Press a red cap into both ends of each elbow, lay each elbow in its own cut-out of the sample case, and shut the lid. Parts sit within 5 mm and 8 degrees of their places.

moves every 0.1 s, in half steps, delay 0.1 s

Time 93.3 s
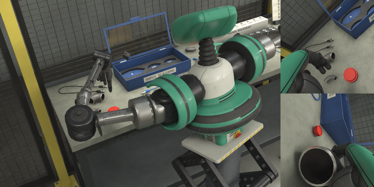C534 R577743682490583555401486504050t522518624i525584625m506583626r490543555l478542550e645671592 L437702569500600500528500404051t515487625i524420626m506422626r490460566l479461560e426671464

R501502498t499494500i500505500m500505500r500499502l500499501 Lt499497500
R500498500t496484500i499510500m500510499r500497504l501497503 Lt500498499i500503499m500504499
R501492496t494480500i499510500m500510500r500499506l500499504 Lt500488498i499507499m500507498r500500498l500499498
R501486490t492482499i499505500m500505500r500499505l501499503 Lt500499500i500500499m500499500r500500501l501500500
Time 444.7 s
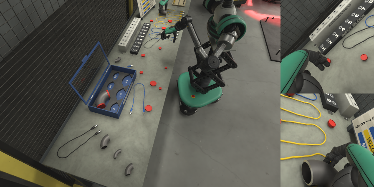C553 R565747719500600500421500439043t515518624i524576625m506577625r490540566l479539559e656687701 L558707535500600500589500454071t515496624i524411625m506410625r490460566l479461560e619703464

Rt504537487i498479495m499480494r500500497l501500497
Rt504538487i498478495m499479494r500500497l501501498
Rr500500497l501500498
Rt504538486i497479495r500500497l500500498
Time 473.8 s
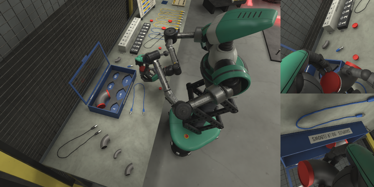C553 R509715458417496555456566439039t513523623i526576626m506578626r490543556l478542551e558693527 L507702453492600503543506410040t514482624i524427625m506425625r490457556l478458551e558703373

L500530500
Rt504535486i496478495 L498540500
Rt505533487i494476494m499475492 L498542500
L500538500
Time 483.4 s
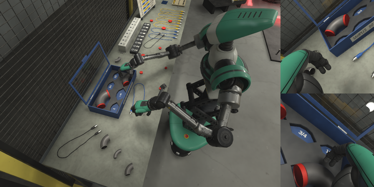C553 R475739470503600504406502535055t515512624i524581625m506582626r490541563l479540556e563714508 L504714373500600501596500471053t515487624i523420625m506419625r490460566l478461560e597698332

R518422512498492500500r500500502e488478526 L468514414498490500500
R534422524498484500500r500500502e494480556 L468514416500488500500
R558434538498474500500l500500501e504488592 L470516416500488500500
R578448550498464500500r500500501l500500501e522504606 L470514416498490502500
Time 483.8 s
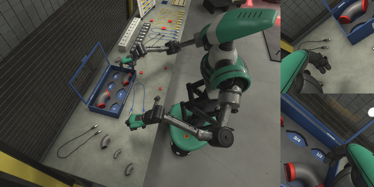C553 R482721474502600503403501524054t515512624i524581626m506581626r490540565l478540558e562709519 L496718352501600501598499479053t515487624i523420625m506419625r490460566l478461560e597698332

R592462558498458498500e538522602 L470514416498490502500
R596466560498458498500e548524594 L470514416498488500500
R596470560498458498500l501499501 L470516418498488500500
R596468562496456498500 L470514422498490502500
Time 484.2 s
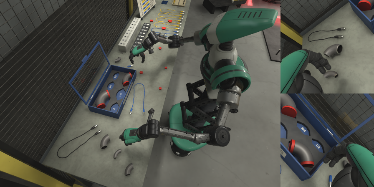C553 R502713486500600502400500494054t515512624i524581626m506581626r490540566l478539559e571714539 L489721334501600501599499487053t515487624i523420625m506419625r490460566l478461560e592698334

R594468560496456498500 L478512440500492502500
R590470558498460500500 L486506460
R570478546498468498500 L492502480498498500500
R548486530500478498500e534490542
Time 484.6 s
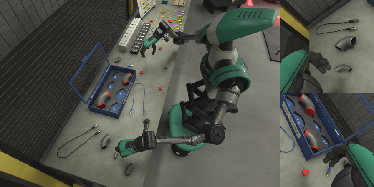C553 R520707497499600500406499466054t515512624i524581626m506581626r490540566l479539560e584715554 L486723325500600501600500491053t515487624i523420625m506419625r490460566l478461560e588698336

R522494514500488498500e518488526
R506498504
hold
hold
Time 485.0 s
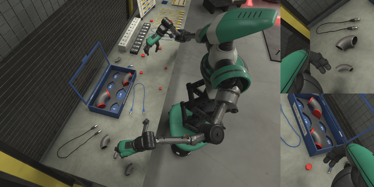C553 R523706499500600500408500461054t515512624i524581626m506581626r490540566l479539560e586714557 L485723324500600500600500491053t515487624i523420625m506419625r490460566l478461560e588698336

B500501499
B502506490
B504516473
R498500498 B507527456
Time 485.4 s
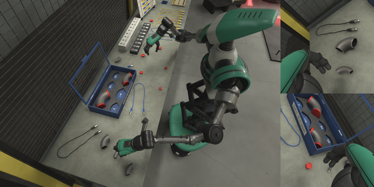C553 R524706501500600500407500464054t515512624i524581626m506581626r490540566l479539560e589714556 L480722328500600500599500487053t515487624i523420625m506419625r490460566l478461560e583698335

B510535444
B511537440
R498500498 B510534443
B508528453
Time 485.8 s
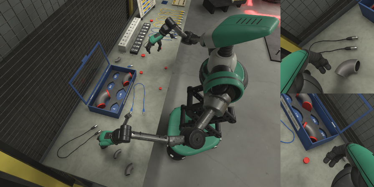C553 R527706503500600500402500479054t515512624i524581626m506581626r490540566l479539560e599714550 L458724338500600501596500473053t515487624i523420625m506419625r490460566l478461560e564698332

B505519469
hold
hold
hold
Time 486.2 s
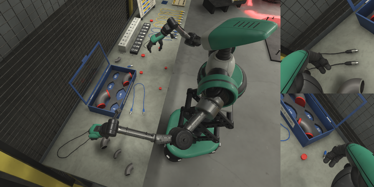C553 R529706505500600500401500486054t515512624i524581626m506581626r490540566l479539560e606714545 L448724346501600500594500466053t515487624i523420625m506419625r490460566l478461560e550698331

hold
hold
hold
hold
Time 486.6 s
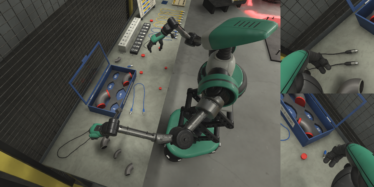C553 R529706505500600500401500486054t515512624i524581626m506581626r490540566l479539560e605714545 L448723346500600500594500466053t515487624i523420625m506419625r490460566l478461560e550698331

hold
hold
hold
L500514500
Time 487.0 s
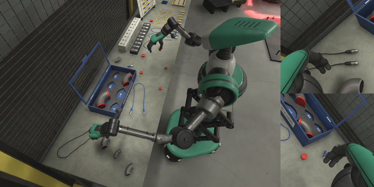C553 R530706505500600500401500486054t515512624i524581626m506581626r490540566l479539560e605714545 L449723346500600500594500466053t515487624i523420625m506419625r490460566l478461560e551698331

L502528502
L504546504
L504560504500498500500
L504562504
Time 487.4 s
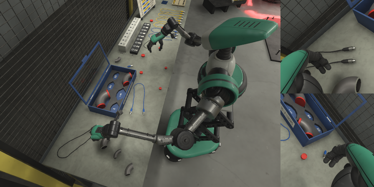C553 R529706505500600500401500486054t515512624i524581626m506581626r490540566l479539560e605714545 L449732347500600500594500466053t515487624i523420625m506419625r490460566l478461560e553701330

L504554502
L502546502
L500540502
L500536500
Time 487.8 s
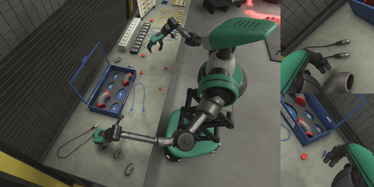C553 R529706505500600500401500486054t515512624i524581626m506581626r490540566l479539560e605714545 L450742347500600500594500467053t515487624i523420625m506419625r490460566l478461560e554704330

L502534500
L500526500
L500516500
hold
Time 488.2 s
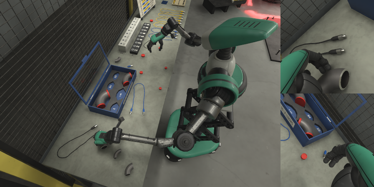C553 R529706505500600500401500486054t515512624i524581626m506581626r490540566l479539560e605714545 L450748347500600500594500467053t515487624i523420625m506419625r490460566l478461560e555706331

hold
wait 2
Lt500496500i500503500m500503500
Lt500494500i500505500m500505500
Lm500505500
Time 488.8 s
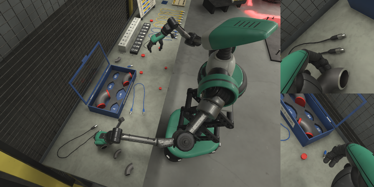C553 R529706505500600500401500486054t515512624i524581626m506581626r490540566l479539560e605714545 L450749347500600500594500467048t515485624i523422625m506422625r490460566l478461560e555707331

Lt500496500i500505500m500505500
Lt500497500i500505500m500505500
Lt500497500i500505500m500501500
Lt500497500i500505500m500499500
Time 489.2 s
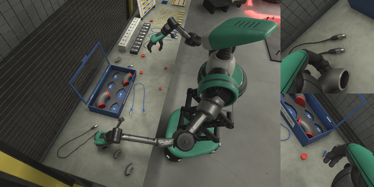C553 R529706505500600500401500486054t515512624i524581626m506581626r490540566l479539560e605714545 L450749347500600500594500467039t515481624i524427625m506426626r490460566l478461560e555706331

Lt501494500i500503500m500504499l501500499
Lt502479495i499510497m500512496r500500497l501500498
Lt503466489i498517495m499518494l501500497
Lt504463486i498519494m499519493r500500497
Lt504462486i498521494m499520493r500500497l501500497
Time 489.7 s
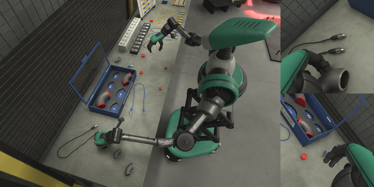C553 R529706505500600500401500486054t515512624i524581626m506581626r490540566l479539560e605714545 L450749347500600500594500467034t515478624i524429625m506428625r490460563l479461557e555707331

Lr500500497
Lr500500497l500500498
Lr500500497l500500498
hold
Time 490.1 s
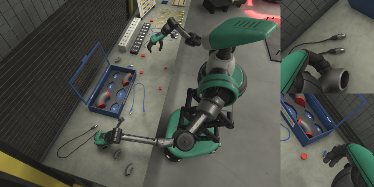C553 R529706505500600500401500486054t515512624i524581626m506581626r490540566l479539560e605714545 L450749347500600500594500467034t515478624i524429625m506429625r490460560l479461555e555706331

Lt504462485r500499497l500499498
R502500502t500501501m500499500 L500496500
R504502514500502500500i500499500 L500486500
R510506532500506500500t500501500 L500472500r500499499l500499499
R518510556500510500500 L502450502
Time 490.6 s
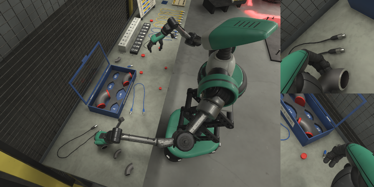C553 R530707506500600500401500486053t515513625i524581626m506580626r490540566l479539560e606714545 L450748347501600500594500467034t515478624i524429625m506429625r490459557l479460552e555706331

R524514574500512500500 L506432506
R526516584500514500500 L514424518500502502500r499499499l500499499
R526518588500516500500 L524430534500504500500
R526518588500514500500 L540442558500508500500
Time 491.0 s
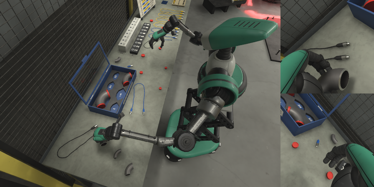C553 R534710520500600500400500495052t515513624i524580626m506580626r490540566l479539560e618714549 L451736349500600500594500466034t515478624i524429625m506429625r490458556l478458551e555703329

R526518588500514500500 L552454576500512500500
R526518588502516500500 L560464588500514500500e520484478
R526518588502516500500e544506498 L564466592500514500500
R526518588500516498500e536510494 L566468594500514498500
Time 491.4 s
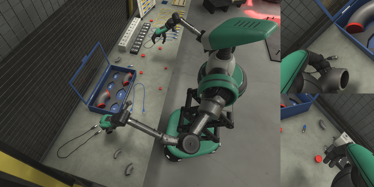C553 R540713539500600500400500506052t515513624i524580626m506580626r490540566l479539560e632713551 L461726364499600500591501459034t515478624i524429625m506429625r490458556l478458551e559700325

R526520588500514498500 L566468596502514498500
R524518588502514500500 L564468596502514500500
R526518588502516500500 L564468594502514498500
R526518588502516500500 L564468596502514498500
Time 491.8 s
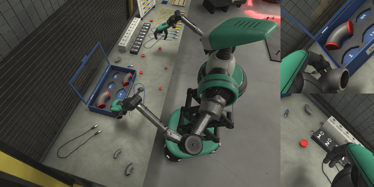C553 R545717558500600500401500517052t515513624i524580626m506580626r490540566l479539560e640715550 L475720383499600499587500450034t515478624i524429625m506429625r490458556l478458551e560699323

R526518588500516500500 L564468596500514500500
R526518586500516500500 L564468596500514500500
R526518586502514498500 L564466594502514498500
R524518586502514498500 L564468592502514498500
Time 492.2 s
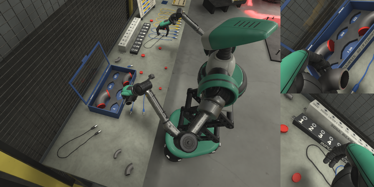C553 R551722579500600499404500529052t515513624i524580626m506580626r490540566l479539560e643716549 L491712406499600500580500441034t515478624i524429625m506429625r490458556l478458551e553702331

R524516580502514500500 L560470588500512500500
R518512562502512500500 L548476568500510500500
R512508542502508500500 L532484546
R506502520 L516492522
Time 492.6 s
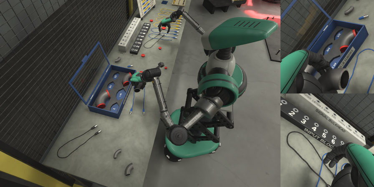C553 R556725594500600500407500538052t515513624i524580626m506580626r490540566l479539560e644715549 L503707422500600500575500434034t515478624i524429625m506429625r490458556l478458551e546704340

L506496506500502500500
R500498498500500500500
hold
hold
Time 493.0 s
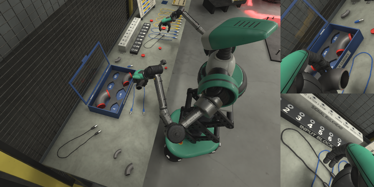C553 R556725596500600500408500538052t515513624i524580626m506580626r490540566l479539560e644715549 L504707424500600500575500433034t515478624i524429625m506429625r490458556l478458551e545704341

B500496500
B500489500
B500481500
B499473500
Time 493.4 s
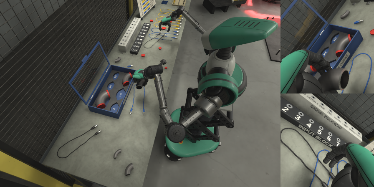C553 R557725598500600500408500538052t515513624i524580626m506580626r490540566l479539560e644715551 L504707426500600500575500434034t515478624i524429625m506429625r490458556l478458551e546704343

L502496506 B499465499
B499459499
B500454500
B499449500
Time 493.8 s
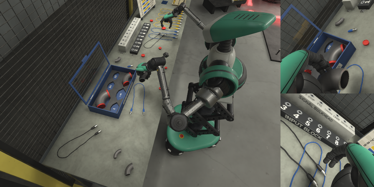C553 R562725613500600500408500539052t515513624i524580626m506580626r490540566l479539560e649715565 L510707442500600500575500433034t515478624i524429625m506429625r490458556l478458551e550704356

B499445499
B499443499
L502496502500500500500 B499442500
B499441500
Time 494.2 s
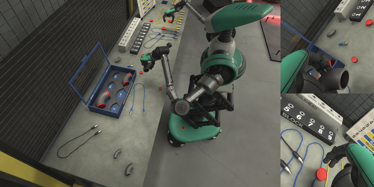C553 R570725636500600500408500539052t515513624i524580626m506580626r490540566l479539560e656715587 L517707465500600500574500433034t515478624i524429625m506429625r490458556l478458551e557704378

B499442499
B499445499
L502498500 B499449500
B499454500
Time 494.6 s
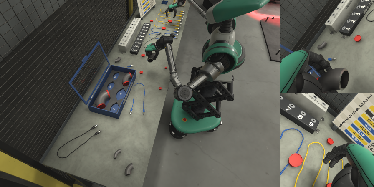C553 R579725662500600500408500539052t515513624i524580626m506580626r490540566l479539560e666715615 L525707491500600500574500433034t515478624i524429625m506429625r490458556l478458551e566704407

B499459499
B500466499
R500498498 B500473500
B500481500
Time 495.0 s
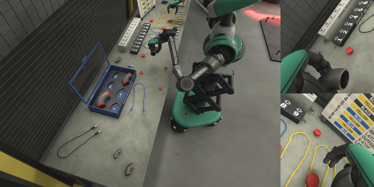C553 R584726677500600500408500539052t515513624i524580626m506580626r490540566l479539560e670715629 L530707505500600500574500433034t515478624i524429625m506429625r490458556l478458551e571704421

B500488500
hold
hold
hold
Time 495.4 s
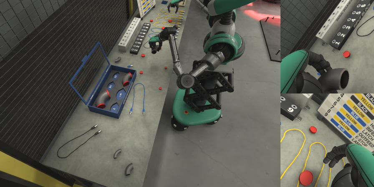C553 R584725679500600500408500539052t515513624i524580626m506580626r490540566l479539560e671715632 L531707508500600500574500433034t515478624i524429625m506429625r490458556l478458551e572704424

Li496521494r500499500
Lm500519494
hold
hold
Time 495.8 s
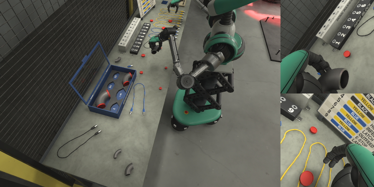C553 R584725679500600500408500539052t515513624i524580626m506580626r490540566l479539560e671715632 L531707508500600500574500433034t515478624i522429625m506429626r490457556l478458551e572704424

hold
R498514498
R496534498
R494558496
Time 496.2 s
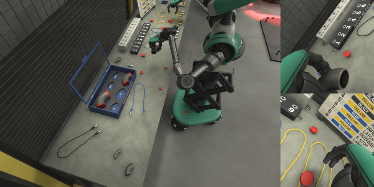C553 R584729679500600500408500539052t515513624i524580626m506580626r490540566l479539560e672716631 L531707508500600500574500433034t515478624i522429625m506429626r490457556l478458551e572704424

R492574494
R494572496
R496564496
R498552498
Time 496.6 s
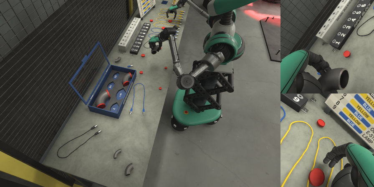C553 R582742678500600500408500539052t515513624i524580626m506580626r490540566l479539560e672721628 L531707508500600500574500433034t515478624i522429625m506429626r490457556l478458551e572704424

R500542498
R502532500
R502522500 Lt502462485m500519492
hold
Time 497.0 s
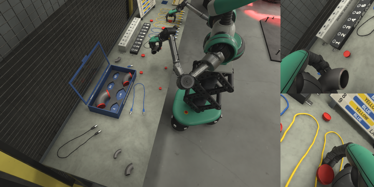C553 R582751678500600500408500539052t515513624i524580626m506580626r490540566l479539560e673724626 L531707508500600500574500433034t515478624i522429625m506429626r490457556l478458551e572704424

Rm500501500
hold
Rm501501500
hold
R500496500
R500490502t501499500
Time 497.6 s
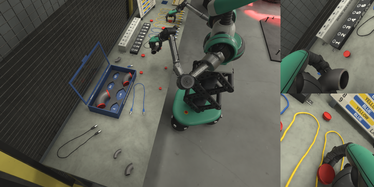C553 R582751678500600500408500539052t515514624i524580626m507580625r490540566l479539560e673724625 L531707508500600500574500433034t514478624i522429625m506429626r490457556l478458551e572704424

R498488502
hold
hold
hold
